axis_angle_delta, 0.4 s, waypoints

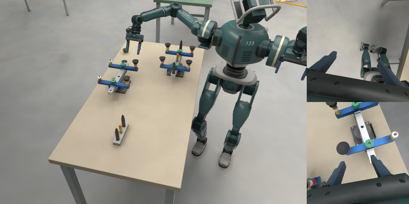R 277 -637 187, 49 9 -87, 19 -98 0, 68. L 289 300 344, 0 0 -100, 0 -100 0, 110. Base. Camera 1501 198 1065, -65 -36 -67, -49 87 1

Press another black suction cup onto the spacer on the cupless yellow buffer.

right position: -9.8 -10.3 -5.3; rotation: 0.00 -0.01 -1.00 25.8
left position: 0.0 0.0 0.0
base: 0.0 0.0 0.0
